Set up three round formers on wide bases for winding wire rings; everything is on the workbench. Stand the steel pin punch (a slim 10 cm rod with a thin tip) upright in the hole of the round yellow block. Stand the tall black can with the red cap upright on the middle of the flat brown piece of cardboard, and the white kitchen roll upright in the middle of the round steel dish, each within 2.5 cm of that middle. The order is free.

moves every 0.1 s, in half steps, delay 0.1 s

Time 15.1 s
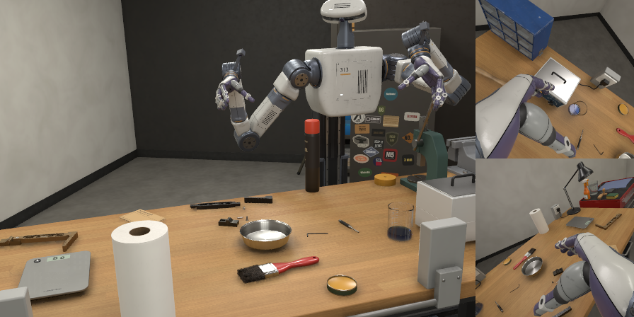C515 R500565676549554432422493438096t515488623i521606624m504606625r487607622l472604602e507618756 L637558617441566455420459545096t515512623i521394624m504394625r487393622l472396602e696566693

hold
L500490500e502486498
L500476500e512466499
L500450500e516434498
Re500500500 L500424500e518406500
L500418500e516398504
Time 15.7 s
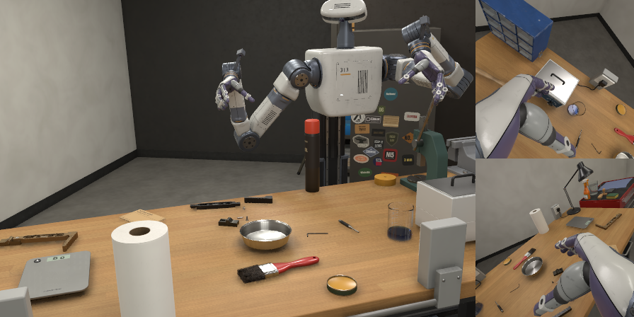C515 R500565676549554432422493438096t515488623i521606624m504606625r487607622l472604602e507618756 L637552617441566455420460545096t515512623i521394624m504394625r487393622l472396602e698560693

L500434502e513414508
L500464502e507450507
hold
hold
L500500498
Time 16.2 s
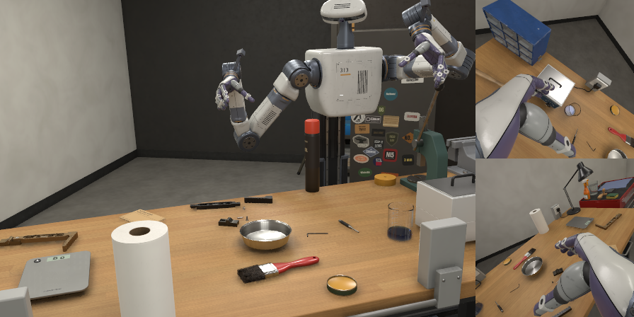C515 R500565676549554432422492438096t515488623i521606624m504606625r487607622l472604602e507618756 L637541617441566455420459545096t515512623i521394624m504394625r487393622l472396602e700543694

hold
B500499500
B500494500
B500486500
B500475500
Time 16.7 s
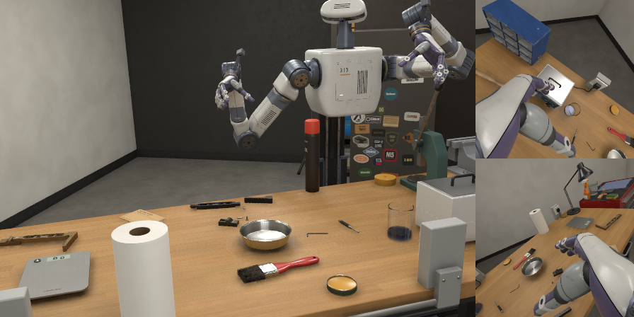C515 R499565676549554432422492438096t515488623i521606624m504606625r487607622l472604602e506618756 L637541617440566454420459545096t515512623i521394624m504394625r487393622l472396602e700543694

B500464500
B500455500
B500448499
B500442499
B500437500
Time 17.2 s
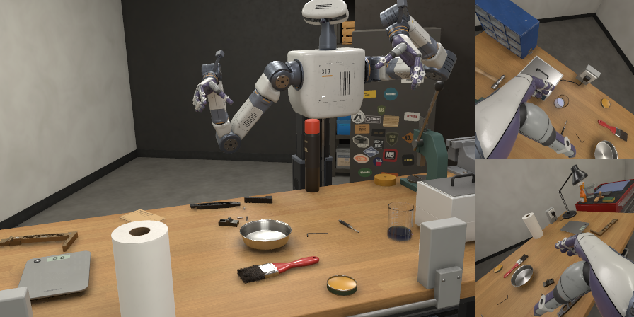C515 R481565671549554432422492438096t515488623i521606624m504606625r487607622l472604602e487618751 L618541612440566455420459545096t515512623i521394624m504394625r487393622l472396602e681543689

B500432500
B500430500
B500428499
B500430499
B500432499
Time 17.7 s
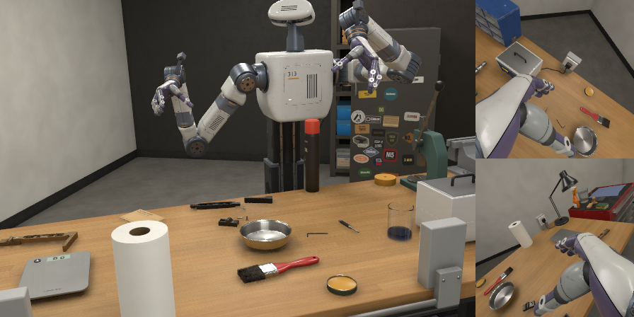C515 R446565663549554432422493438096t515488623i521606624m504606625r487607622l472604602e453618743 L583541604441566455420459545096t515512623i521394624m504394625r487393622l472396602e646543680

B500436500
B501441500
B501448500
B500454500
B500463500
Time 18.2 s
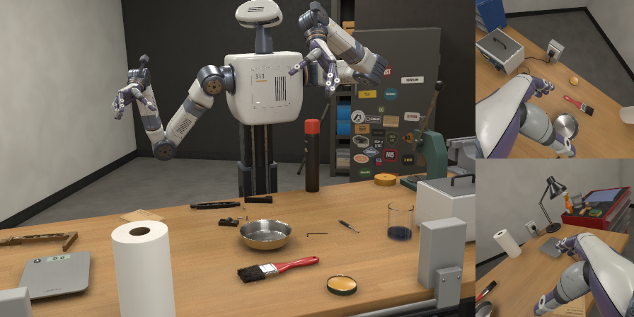C515 R411566654549554432422493438096t515488623i521606624m504606625r487607622l472604602e421618735 L548541595441567455420460545096t515512623i521394624m504394625r487393622l472396602e615543672

B500474500
B500484500
B500493500
L510500501
hold
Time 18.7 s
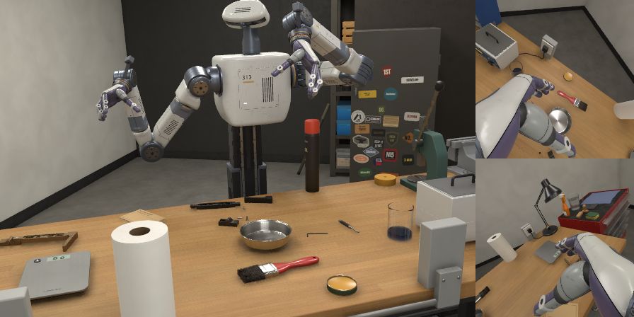C515 R401566652549554432422493438096t515488623i521606624m504606625r487607622l472604602e409618732 L538541592441567455420460545096t515512623i521394624m504394625r487393622l472396602e602543669

hold
hold
hold
hold
hold
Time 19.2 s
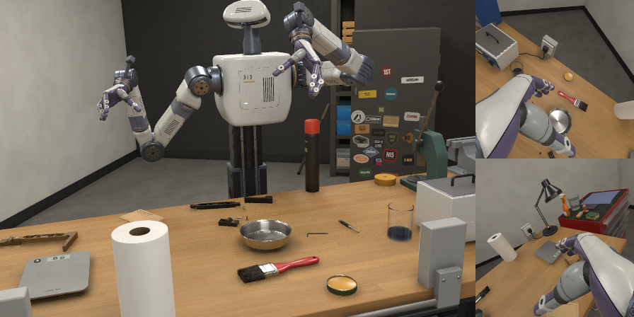C515 R402566652549554432422493438096t515488623i521606624m504606625r487607622l472604602e409618732 L539541592441566455420460545096t515512623i521394624m504394625r487393622l472396602e602543669

hold
Lm500501500
Li498500500m500515500r500508501l500501501
Li496500500m500547485r500538496l502520507
Li495500500m501554465r502562471l505552498
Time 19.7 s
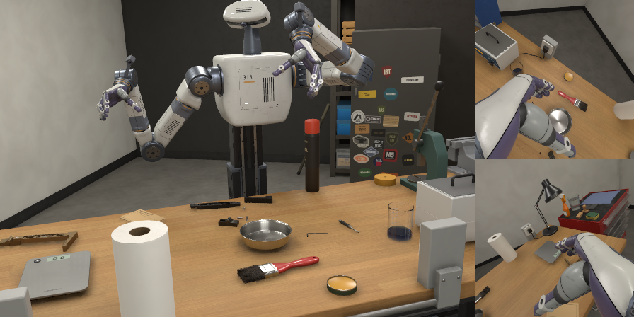C515 R402565652549554432422493438096t515488623i521606624m504606625r487607622l472604602e409618732 L539541592440566455421459545096t515512623i520394624m504405625r487400622l472397603e602543669

Lm502539454r503551451l507561471
Li498500500m502516466r503523453l505538452
Lm501504484l502511465
Ll500499484
Lr500500498
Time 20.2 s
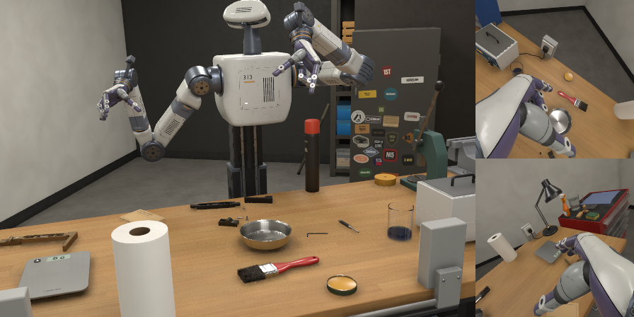C515 R402565652549554432422493438096t515488623i521606624m504606625r487607622l472604602e409618732 L539541593440566455420459545072t515512623i515395624m506456575r490460568l479461563e602543669

L502504500500502498500t500489501i500511501r500500499l500500497
L504512500498508498500i500511502
L510528501495516493500t500488500i500512499
L516544502493526489500t500490496i500512490
L522556500491532487500t500488489i500513485
